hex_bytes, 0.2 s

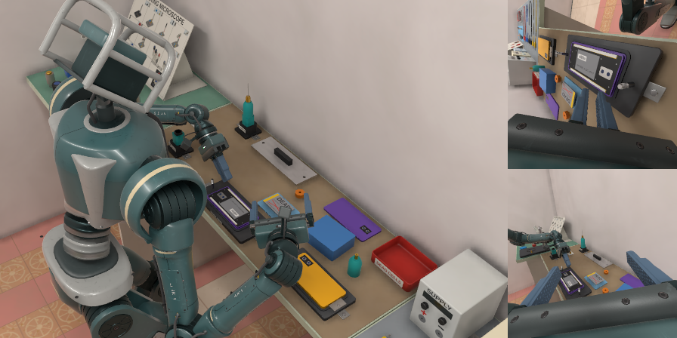R 65 928 993, 1 7 100, 98 -20 0, 110. L -77 1141 1337, 43 65 -63, -38 76 53, 14. Base. Camera 1203, 0 64 77, 100 0 0

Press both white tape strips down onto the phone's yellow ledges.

8008008008008008000008107527787BB7EF76DC12800800800
